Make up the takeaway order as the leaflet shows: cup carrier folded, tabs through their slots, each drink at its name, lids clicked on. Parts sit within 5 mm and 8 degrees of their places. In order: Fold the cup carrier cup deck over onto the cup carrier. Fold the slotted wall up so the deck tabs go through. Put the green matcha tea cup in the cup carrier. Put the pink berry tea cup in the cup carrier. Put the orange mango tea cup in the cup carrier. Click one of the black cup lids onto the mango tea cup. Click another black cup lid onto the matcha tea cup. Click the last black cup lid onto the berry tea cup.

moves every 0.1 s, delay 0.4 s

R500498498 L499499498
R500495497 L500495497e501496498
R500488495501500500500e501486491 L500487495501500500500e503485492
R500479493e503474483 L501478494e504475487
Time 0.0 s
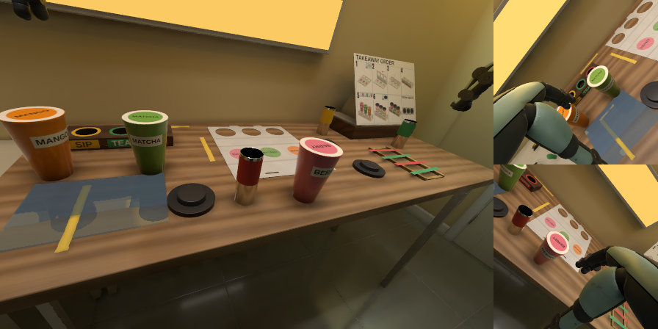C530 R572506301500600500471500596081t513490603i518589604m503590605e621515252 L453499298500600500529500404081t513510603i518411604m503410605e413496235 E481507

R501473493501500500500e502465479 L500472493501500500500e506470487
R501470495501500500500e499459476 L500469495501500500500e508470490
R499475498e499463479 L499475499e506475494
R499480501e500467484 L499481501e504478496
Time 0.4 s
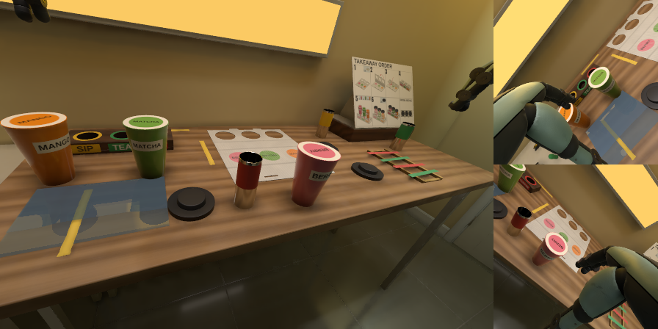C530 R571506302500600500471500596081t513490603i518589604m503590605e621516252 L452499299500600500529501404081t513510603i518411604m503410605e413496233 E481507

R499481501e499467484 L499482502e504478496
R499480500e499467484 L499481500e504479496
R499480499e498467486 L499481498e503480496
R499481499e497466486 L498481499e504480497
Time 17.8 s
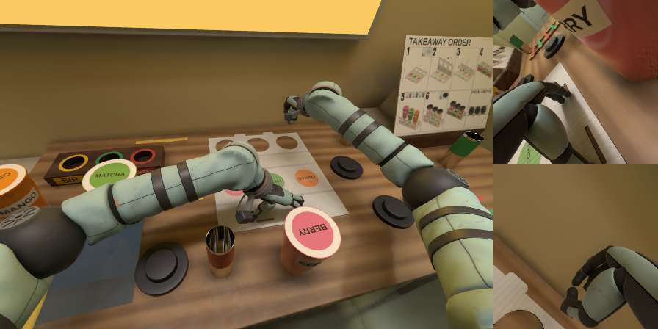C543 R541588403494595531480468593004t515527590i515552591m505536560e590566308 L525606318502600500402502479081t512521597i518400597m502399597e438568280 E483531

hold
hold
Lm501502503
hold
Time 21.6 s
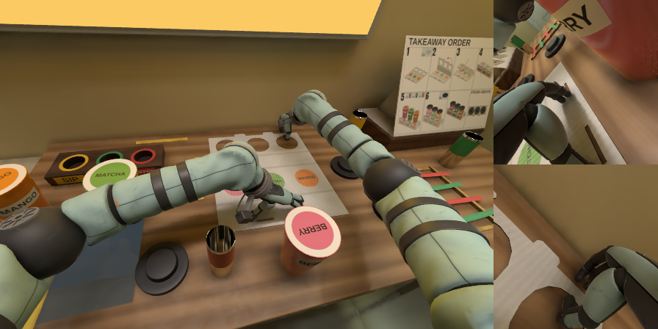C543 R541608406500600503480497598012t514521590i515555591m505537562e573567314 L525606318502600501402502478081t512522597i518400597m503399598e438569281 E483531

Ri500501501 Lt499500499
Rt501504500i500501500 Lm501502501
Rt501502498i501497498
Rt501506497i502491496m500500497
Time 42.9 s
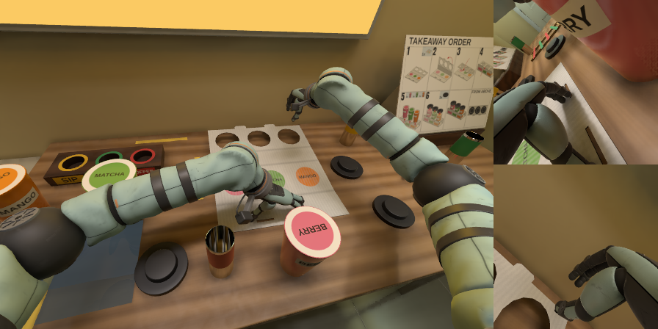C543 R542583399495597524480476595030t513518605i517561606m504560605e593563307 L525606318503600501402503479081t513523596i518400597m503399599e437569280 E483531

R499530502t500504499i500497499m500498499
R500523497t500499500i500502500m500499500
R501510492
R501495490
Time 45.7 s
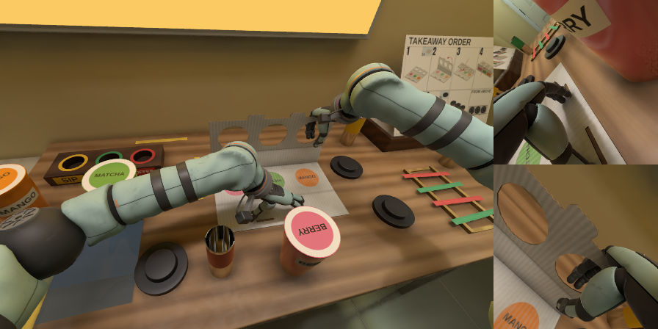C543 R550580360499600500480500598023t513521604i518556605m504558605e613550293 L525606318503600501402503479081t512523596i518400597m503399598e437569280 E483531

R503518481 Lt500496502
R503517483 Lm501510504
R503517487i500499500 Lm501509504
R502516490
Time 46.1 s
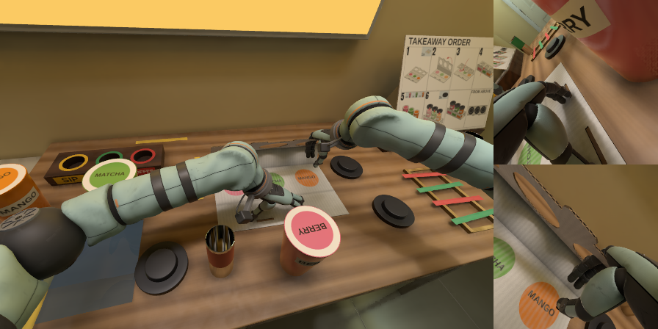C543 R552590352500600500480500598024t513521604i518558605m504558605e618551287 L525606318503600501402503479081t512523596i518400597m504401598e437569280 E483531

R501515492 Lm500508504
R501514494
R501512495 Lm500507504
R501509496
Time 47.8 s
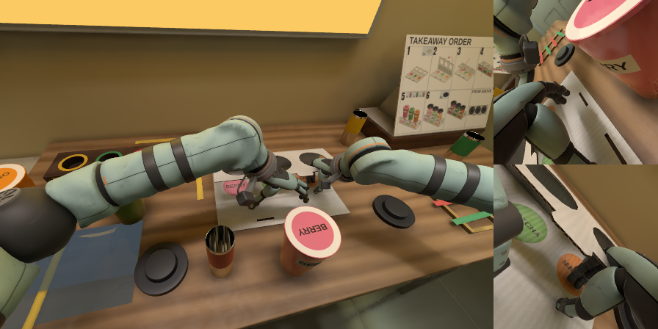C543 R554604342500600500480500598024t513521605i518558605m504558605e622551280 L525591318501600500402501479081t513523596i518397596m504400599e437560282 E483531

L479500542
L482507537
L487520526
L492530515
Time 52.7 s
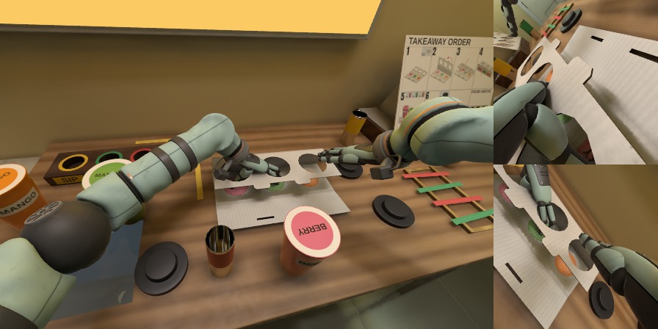C543 R561580323507599490465511593025t547587563i523621581m503628586e620512259 L513607342501600500402501480081t514525595i518399597m504395595e447566281 E483531

R515500466490486495500
R513507469491486495500
R510521479492488495500
R506532490493491496500
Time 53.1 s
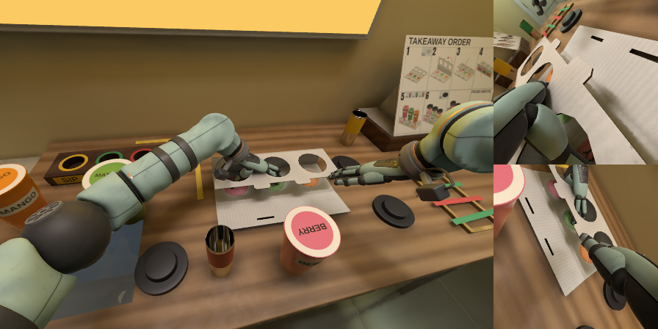C543 R567580310517597480447526581025t546587562i523621581m503628586e617505248 L513607342501600500402501480081t514525595i518399597m504395595e447566281 E483531

R501535500496495498500
R498530505
R498521506
R498512507
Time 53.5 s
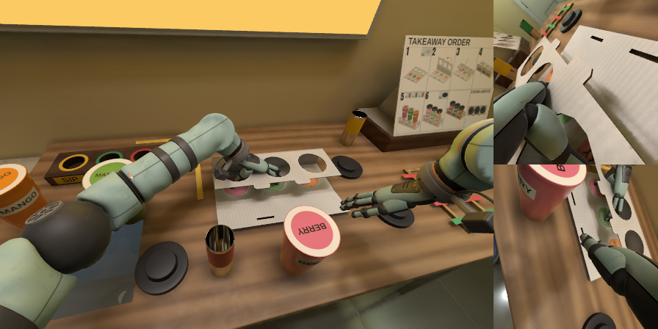C543 R574585298528592473435539565025t546587562i523621581m503628586e617505243 L513607343501600500402501480081t513525595i518399597m503395595e447566282 E483531

R497504507
R498500507
R498499506
R498497505
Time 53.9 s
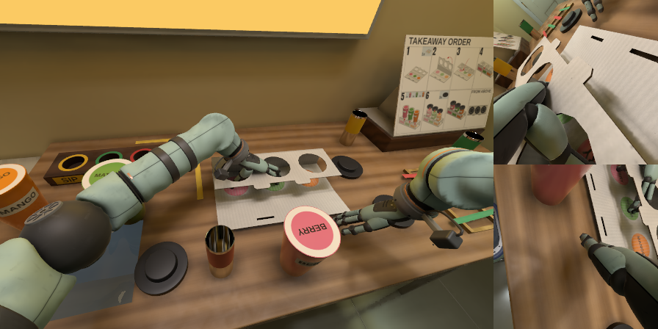C543 R574598299531590471433543561025t546587562i523621581m503628586e620510253 L513607342501600500402501480081t514525595i518399597m504395595e447566281 E483531

R499493503
R499490503m499502498
R498487505m499503497
R498485507m498503496
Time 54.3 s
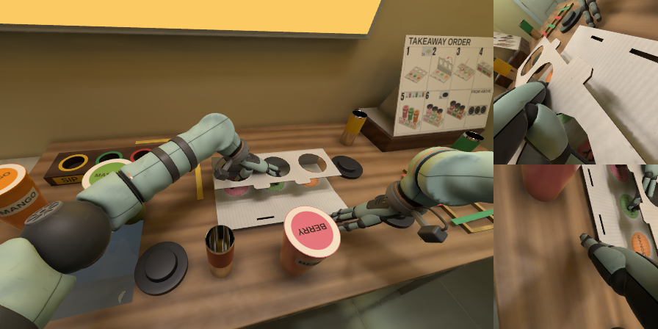C543 R573599302531590471433543561025t546587562i523621581m504628586e621513257 L513607342501600500402501480081t514525595i518399597m504395595e447566281 E483531

R498484509m498503496
R497484511m497504496
R496484513m496505495
R496484514m497506494
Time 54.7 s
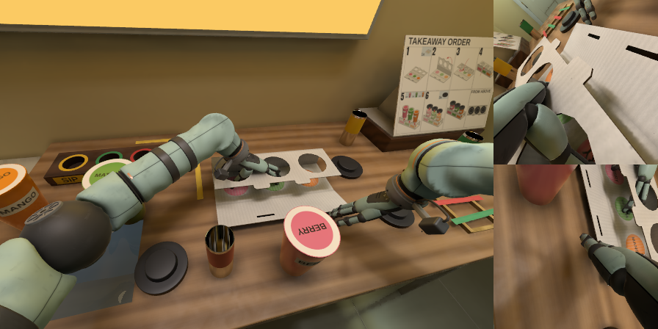C543 R573596303531590471433543561024t546587562i523621581m505626589e621513257 L513607343501600500402501480081t513525595i518399597m503395595e447566282 E483531

R496485515m497508490
R497489513m496506492
R498494507m497505492
Rm497503495
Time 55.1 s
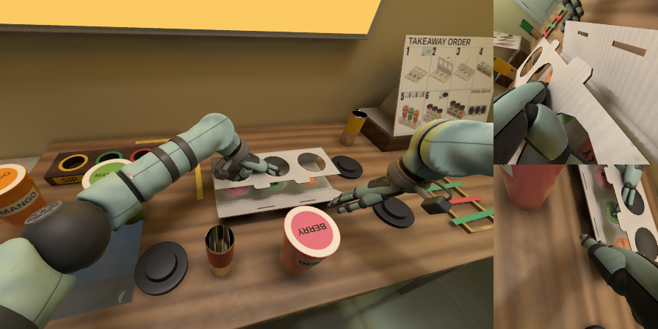C543 R572590308532590471433543561023t546587562i523621581m505625590e621514258 L513607343501600500402501480081t513525595i517399597m503395595e447566282 E483531

Rm498504494
Rm498505494
R499498502
R499497509501499500500m499504495
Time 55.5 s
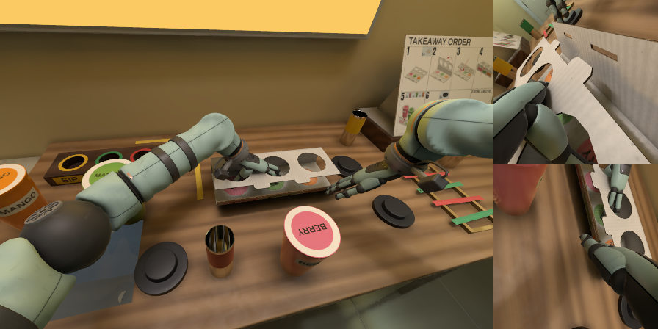C543 R571586312531590471433543561025t546587562i523621581m503629586e622517261 L513607343501600500402501480081t513525595i517399597m503395595e447566281 E483531

R499496515501498500500m500503496
R498496513m499502497
R498497509
R498497507
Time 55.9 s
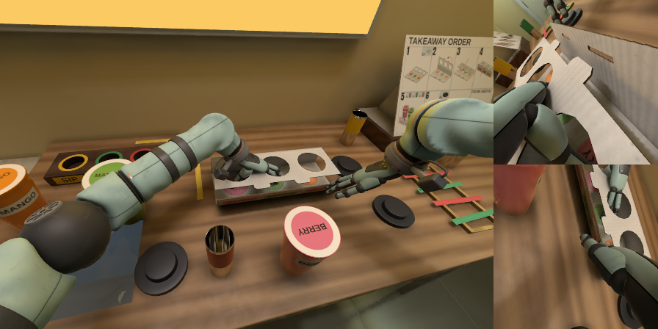C543 R571586313532590471433543561026t546587562i523621581m502630583e622517261 L513607343501600500402501480081t513525595i517399597m503395595e447566281 E483531

R498498506
R498498505m498502498
R499498504
R499498503
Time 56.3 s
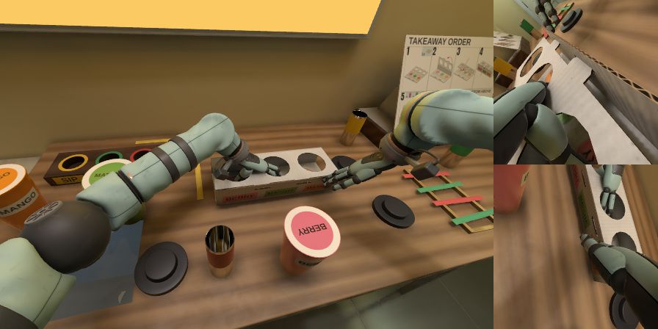C543 R570585318532590472432543560026t546587562i523621581m504630583e623522266 L513607343501600500402501480081t513525595i517399597m503395595e447566281 E483531

R499498503m498501499
Rm497501498
R499499501
Rm495503497
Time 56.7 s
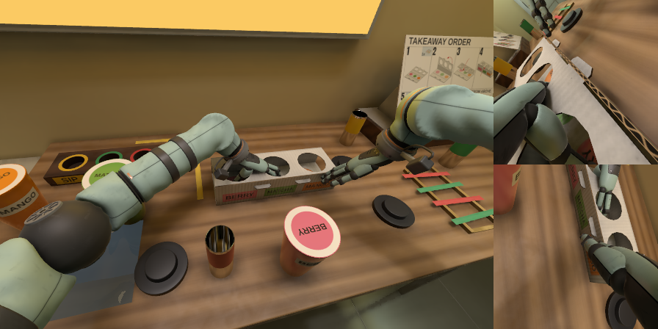C543 R570584320532590472432543560026t546587562i523621581m504630584e623524268 L513607343501600500402501480081t513525595i517399597m503395595e447566281 E483531

Rm495503497
R500498498m495503496 L499501498
R502493490 L499492498t500498501i501500500m501501500
R505485484m495503496 L499482498t500501499i501497498m501499500
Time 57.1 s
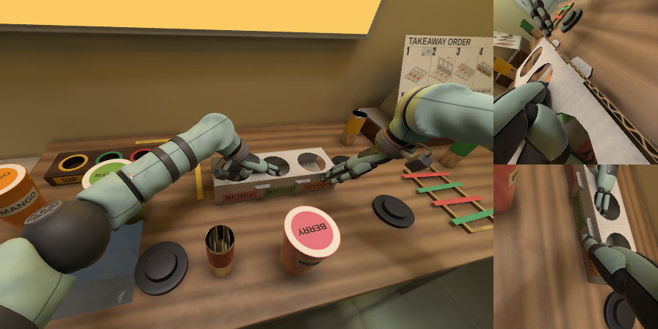C543 R570584321532591472432542559024t546587562i523621581m506628587e623525269 L513607343501600500402501480081t513525595i517399597m503395595e447566281 E483531

R510475485m499501499 L500472497t500504497i500494496m500498499
R515467491m502499502e498484481 L500467497i500495497m500498499e500480503
R519464498m503498503 L499464498
R520463503499500500500 L499462499
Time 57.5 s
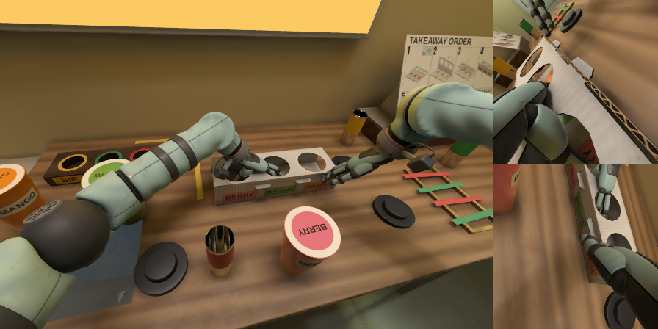C544 R570583319532591472432543560025t546587562i523621581m502630585e623523266 L513606342501600500402501480081t513523596i517400597m503396596e446565281 E483531

R520462504 L500460499
R517467503 L500457499
R509481500 L499455498
L499460498
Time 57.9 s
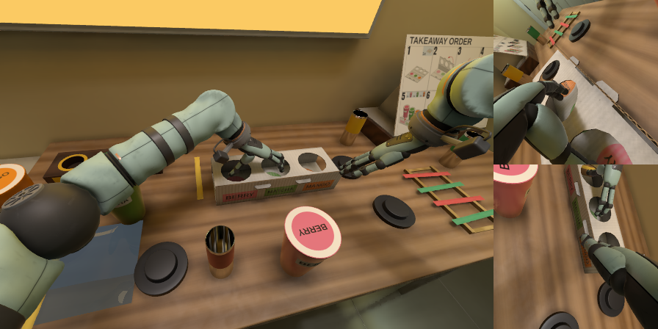C544 R576570316532591473432542560026t546587562i523621581m502630585e622514256 L513593342501600500402501480081t513527593i518394594m504394595e445557283 E483531

L499477498
hold
hold
hold
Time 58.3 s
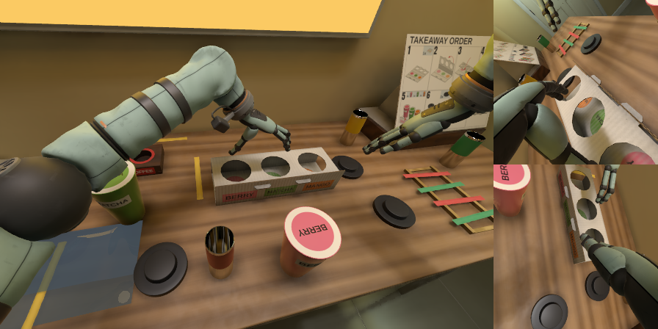C544 R583558318531591472432542560025t546587562i523621581m503629586e621511253 L513575342501600500402501480081t513527593i518394594m504394595e447547283 E483531

hold
R500498498
R500498498 L499499497
hold
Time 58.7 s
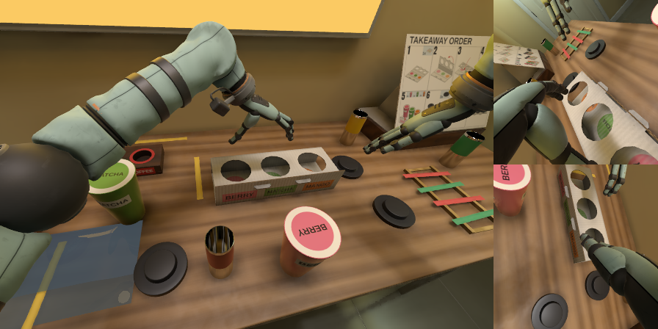C544 R583558318532590472432543560025t546587562i523621581m503629586e621511253 L513569342501600500402501480081t513527593i518394594m504394595e448543283 E483531

hold
R499498498
B494501498
B481502494
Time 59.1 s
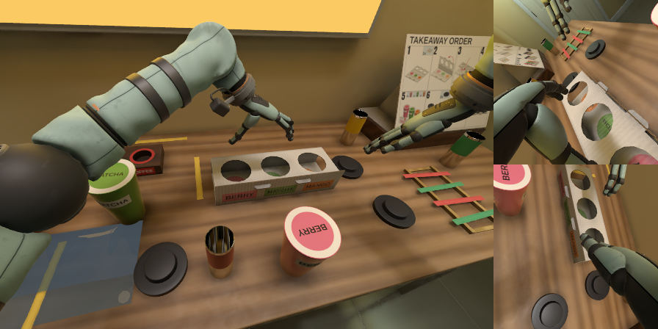C544 R583558317532590472432543560025t546587562i523621581m503629586e621511253 L513569342501600500402501480081t513527593i518394594m504394595e447543283 E483531

B465503489
B454504485
B450505483
B454505484
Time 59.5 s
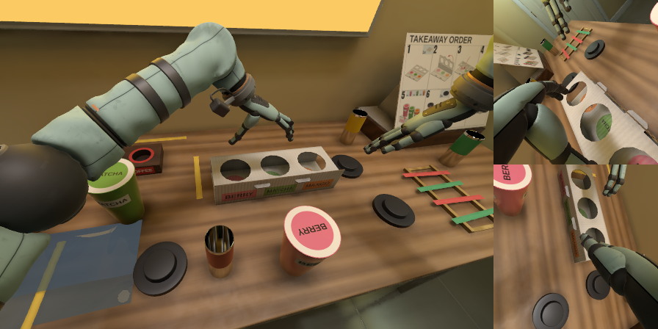C544 R583558317532590471432543559025t546587562i523621581m503629586e621511252 L513570341501600499402501480081t513527593i518394594m504394595e447543282 E483531

L497502502 B464504488
B480502493
hold
hold
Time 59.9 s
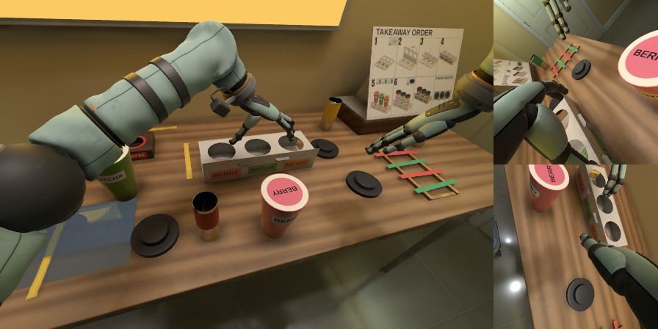C543 R583557317532591472432542560025t546587562i523621581m503629586e619511256 L513568341501600501402501480081t513527593i518394594m504394595e445544286 E483531

hold
hold
hold
hold
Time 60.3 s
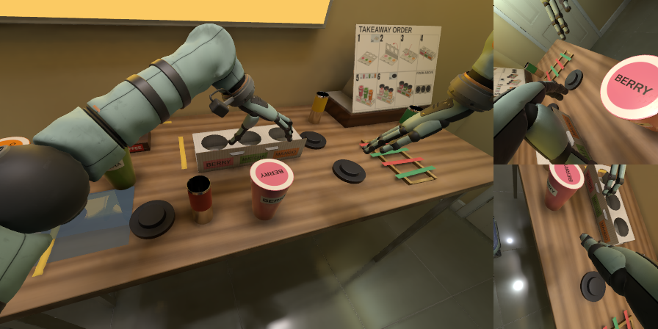C543 R583558318532591472432543560025t546587562i523621581m503629586e621512255 L513569342501600500402501480081t513527593i518394594m504394595e448544284 E483531

hold
hold
hold
hold
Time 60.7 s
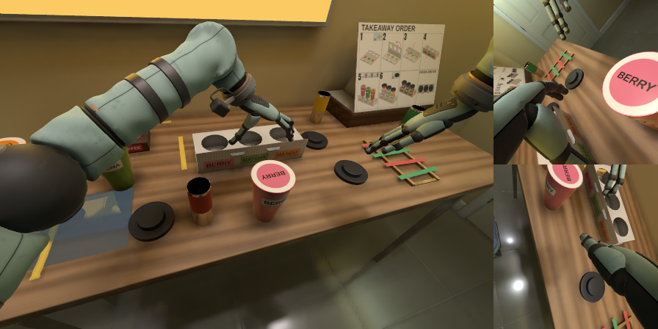C544 R583557317532591472432543560025t546587562i523621581m503629586e620511253 L513569341501600500402501480081t513527593i518394594m504394595e447544283 E483531

L488494494505496504500t500496503i500506504m500505504
L477491491510492507500
L472491489511490508500i500505504m500505504
L472492490510490508500t500498502m500503502
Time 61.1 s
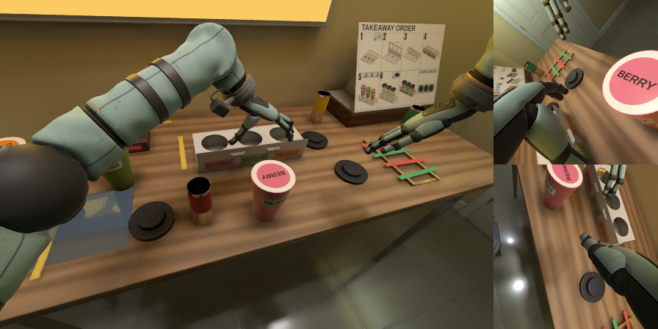C544 R583558317532590471432543560025t546587562i523621581m503629586e621511253 L513569341501600500402501480081t513527593i518394594m504394595e447544282 E483531

L474491491511490508500t500498502
L475491491511490508500t500498501
L474491491510490508500t500499500i500503501m500501501
L473491491510491509500i500501500m499500500
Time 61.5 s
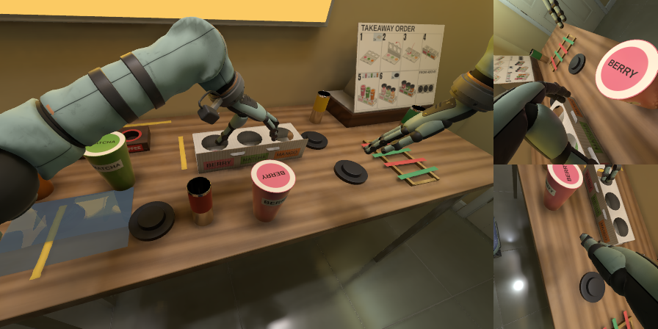C544 R583557317532590472432543560025t546587562i523621581m503629586e621511253 L504567339490599513405495468081t513523596i518400598m504399599e435542282 E483531

L473491491511491509500t500500501m499500500
L474491491511490508500m500500499
L474492491510490508500
L474492492510490509500
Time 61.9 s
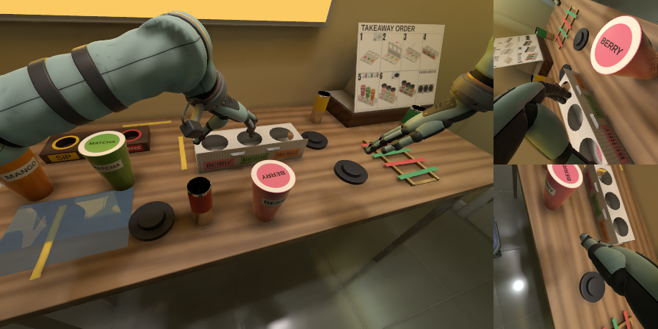C544 R583557317532590472432543560025t546587562i523621581m503629586e621511253 L492563336475593527412490453081t513521597i518402599m504400600e422537279 E483531

L474491492511490509500
L474492491511490509500
L474492491510490508500m500500501
L474492492510490508500
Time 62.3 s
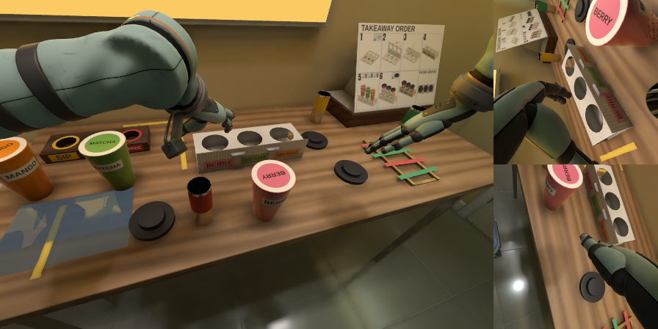C544 R583557317532590472432543560025t546587562i523621581m503629586e621511253 L480560333459584537422489439081t513521598i518401598m503401599e414532274 E483531

L473492492511490509500
L473492492511490509500
L474492492511490509500
L474494493510490508500
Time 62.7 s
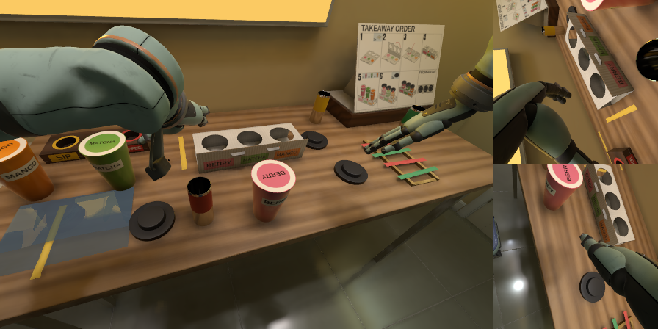C544 R583557317532590472432543560025t546587562i523621581m503629586e621511253 L468556330443571542433491426081t513521598i518401598m503400599e408526270 E483531

L472506497509492507500
L472516501507494505500
L482513501503496503500
hold
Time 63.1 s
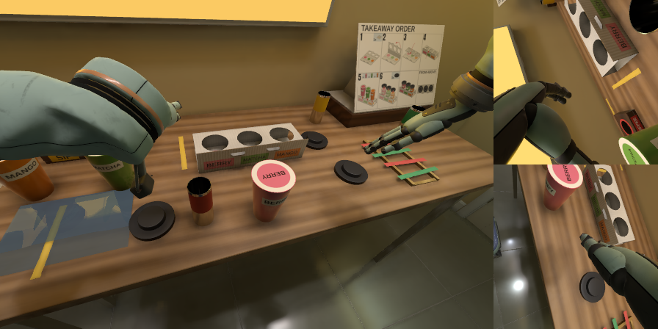C544 R583557318532590472432543560025t546587562i523621581m503629586e621511253 L456553328429555543446496416081t513521598i518401598m503401600e405522266 E483531

L500499499
hold
L498501499t500497501i500502502m500503502
L490513503t500495502i500502501m500502501
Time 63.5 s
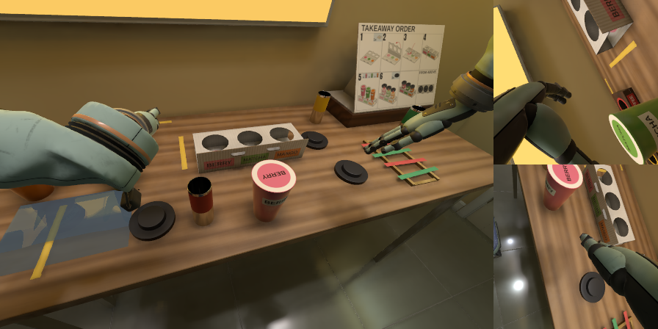C544 R583557318532590472432543560025t546587562i523621581m503629586e621511253 L447558328422547542453500412081t513521598i518401598m503401600e401525264 E483531

L482525508t500483505i500510503m500506501
L478530510t500497501i500502501m500501500
L478529510501500500500t500491502i500508503m500505501
L480524509t501481503i500514504m500508502
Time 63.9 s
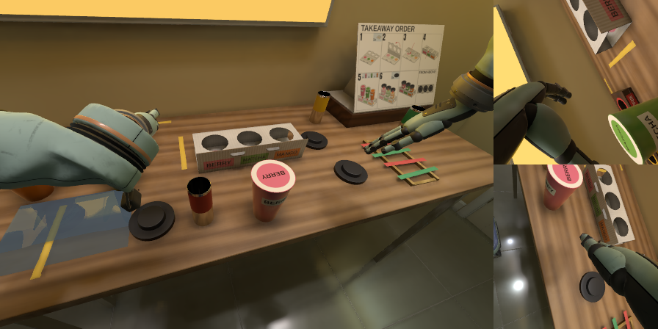C544 R583558318532590472432543560025t546587562i523621581m503629586e621511253 L446559328422547541453500412081t513520599i518402599m503402601e401525265 E483531

L481519508t500507498i500497500m500499501
L483514507t500504499i500497499m500499500
L484511507t499514496i500491497m500495499
L485509507i500496498
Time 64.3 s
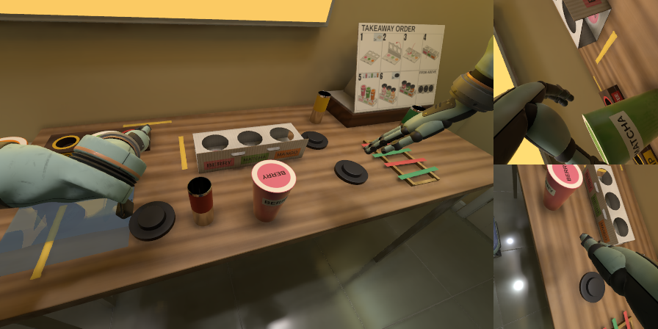C544 R583557317532590472432543560025t546587562i523621581m503629586e621511253 L437572333422547542453500412081t513509602i518410602m503406602e396534263 E483531

L486508506m500498500
L491505503
hold
hold
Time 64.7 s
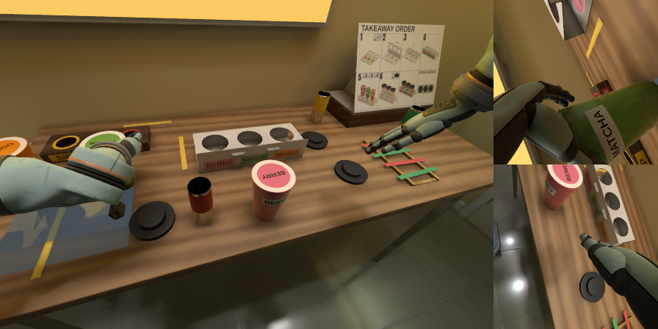C544 R584557318532590472432543560025t546587562i523621581m503629586e621511253 L430579337422547542453500412081t513513601i518408602m503406602e392539261 E483531

hold
hold
hold
L500498499
hold
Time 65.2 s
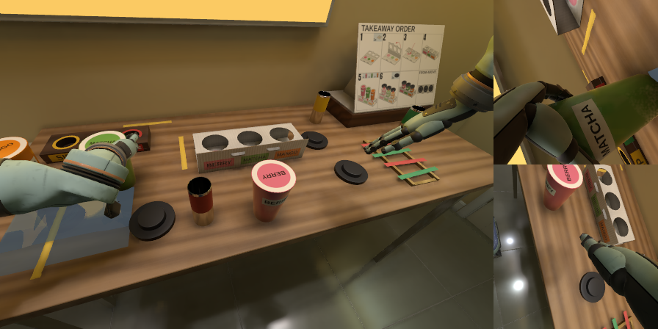C544 R584557318532590472432543560025t546587562i523621581m503629586e621511253 L427581339422547542453500412081t512516600i518405601m503404602e391541259 E483531

L500498499
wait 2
Lt500496503i500504503m500505503
hold
Lt500495503i500506503m500505503
Lt500493502i500506502m500506501
Lt500494502i500505502m500506500
Lt501500500m500505500
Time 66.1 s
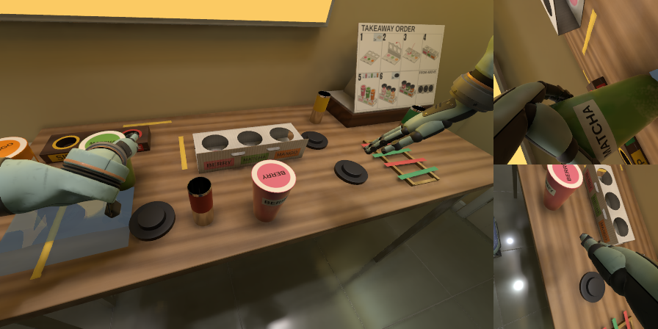C544 R584557318532590472432543560025t546587562i523621581m503629586e621511253 L427580339422547542453500412081t512515601i518407602m503407604e391541260 E483531

Lt500502499i500506500m500505500
Li500501500m500505500
Lt500497501i500500501m500501500
Lt500490503i500504502m500502501
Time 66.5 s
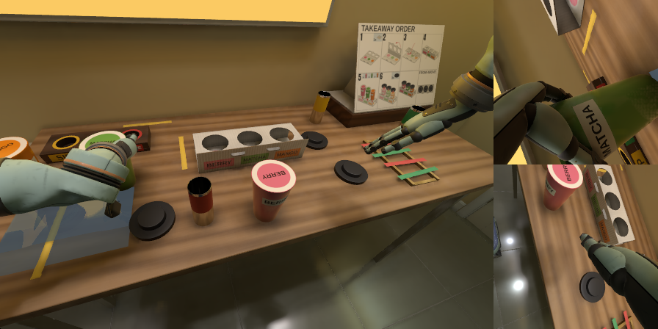C544 R584557318532590472432543560025t546587562i523621581m503629586e621511253 L427580339422547542453500412081t512510603i518413605m504414605e391541260 E483531

Lt500483504i500511503m500505501
Lt500482503i500512502m500507500
Lt500480504i499514502m500510500
hold
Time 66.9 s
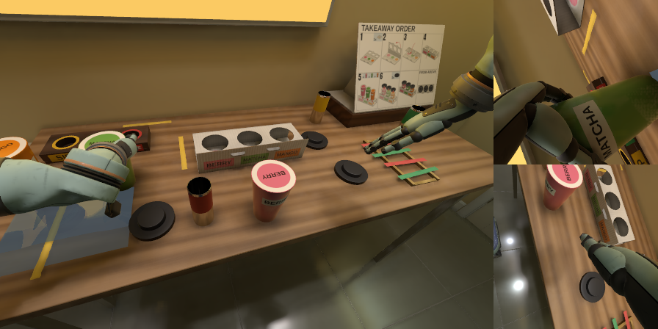C544 R584558317532590472432543560025t546587562i523621581m503629586e621511253 L427580339422547542453500412081t513511603i518414605m504416605e391541259 E483531

hold
L500493499e501494500
L499485499e501489499
L499469498
L500455497t497481503
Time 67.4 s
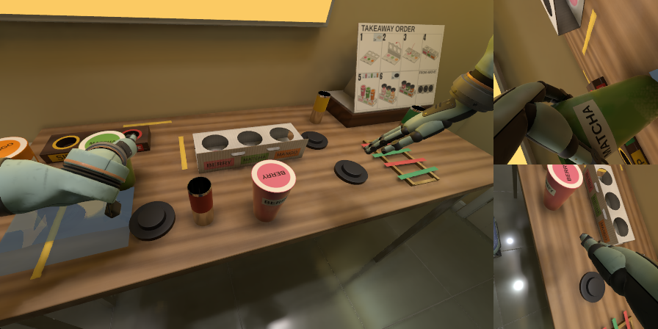C544 R584557318532590472432543560025t546587562i523621581m503629586e621511253 L427580339422547542453500412080t513509604i518417606m503416605e391541260 E483531

L501450498
L501450498
L501450499500501500500t496483503m500511500
L503452499500502500500e504476495
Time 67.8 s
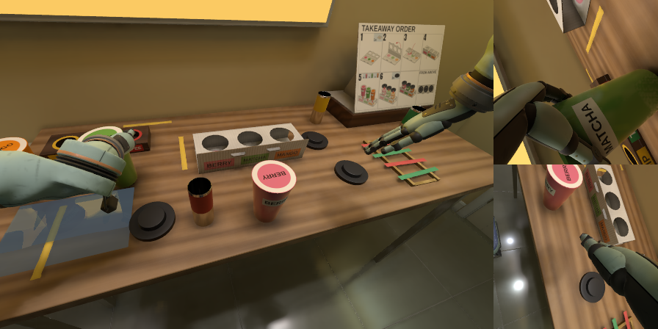C544 R584558317532590471432543560025t546587562i523621581m503629586e621511253 L427575339422547542453500412080t515508604i518416605m504415606e391536258 E483531

L513457501500505500500
L526463504501507500500
L538477507501509500500
L546490509500511500500
